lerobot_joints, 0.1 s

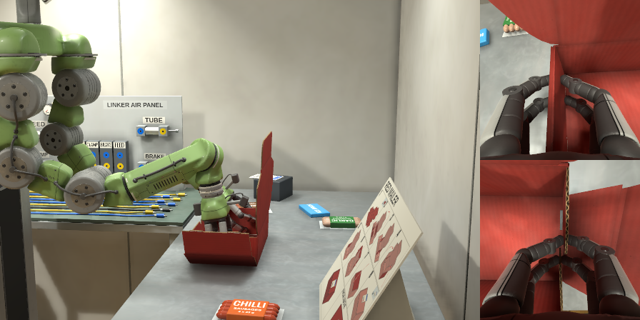R joints -12 -5 58 59 131 128 -122, 550 -111 36, 18 -1 -98, -4 -100 1, 0, tips 19 1 143, 18 15 145, -18 8 143, -18 -7 143. L joints -10 -21 46 83 153 69 -107, 606 135 39, 75 -1 -66, -11 -99 -11, 7, tips 19 6 143, 18 -17 144, -18 -14 142, -18 15 143. Torso joints 676. Base. Camera 702 -1568 531, -7 98 -17, 100 7 -1
{"right_j1.pos": -11.9, "right_j2.pos": -5.2, "right_j3.pos": 58.4, "right_j4.pos": 58.5, "right_j5.pos": 131.5, "right_j6.pos": 127.9, "right_j7.pos": -122.4, "right_grip.pos": 0, "right_thumb_x.pos": 18.5, "right_thumb_y.pos": 0.7, "right_thumb_z.pos": 142.9, "right_index_x.pos": 18.4, "right_index_y.pos": 14.5, "right_index_z.pos": 145.1, "right_middle_x.pos": -18.4, "right_middle_y.pos": 7.5, "right_middle_z.pos": 143.3, "right_ring_x.pos": -18.4, "right_ring_y.pos": -7.0, "right_ring_z.pos": 143.1, "left_j1.pos": -9.9, "left_j2.pos": -21.3, "left_j3.pos": 45.8, "left_j4.pos": 82.9, "left_j5.pos": 153.1, "left_j6.pos": 69.5, "left_j7.pos": -107.2, "left_grip.pos": 5, "left_thumb_x.pos": 19.5, "left_thumb_y.pos": 6.0, "left_thumb_z.pos": 142.9, "left_index_x.pos": 18.4, "left_index_y.pos": -16.7, "left_index_z.pos": 144.1, "left_middle_x.pos": -18.4, "left_middle_y.pos": -14.2, "left_middle_z.pos": 142.4, "left_ring_x.pos": -18.4, "left_ring_y.pos": 15.0, "left_ring_z.pos": 142.7, "t1.pos": 675.5, "forward.pos": 0.0, "left.pos": 0.0, "turn_left.pos": 0.0}

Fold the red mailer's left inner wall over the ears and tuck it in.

{"right_j1.pos": -12.0, "right_j2.pos": -4.6, "right_j3.pos": 58.3, "right_j4.pos": 58.0, "right_j5.pos": 131.4, "right_j6.pos": 128.0, "right_j7.pos": -122.4, "right_grip.pos": 0, "right_thumb_x.pos": 18.4, "right_thumb_y.pos": 9.3, "right_thumb_z.pos": 138.1, "right_index_x.pos": 18.4, "right_index_y.pos": 0.5, "right_index_z.pos": 140.2, "right_middle_x.pos": -18.4, "right_middle_y.pos": -2.2, "right_middle_z.pos": 139.5, "right_ring_x.pos": -18.4, "right_ring_y.pos": 2.2, "right_ring_z.pos": 139.4, "left_j1.pos": -8.7, "left_j2.pos": -20.9, "left_j3.pos": 43.5, "left_j4.pos": 81.5, "left_j5.pos": 155.9, "left_j6.pos": 66.0, "left_j7.pos": -107.4, "left_grip.pos": 0, "left_thumb_x.pos": 18.5, "left_thumb_y.pos": 5.0, "left_thumb_z.pos": 142.9, "left_index_x.pos": 18.4, "left_index_y.pos": -8.7, "left_index_z.pos": 142.1, "left_middle_x.pos": -18.4, "left_middle_y.pos": -15.2, "left_middle_z.pos": 143.4, "left_ring_x.pos": -18.4, "left_ring_y.pos": 20.0, "left_ring_z.pos": 143.7, "t1.pos": 674.5, "forward.pos": 0.0, "left.pos": 0.0, "turn_left.pos": 0.0}
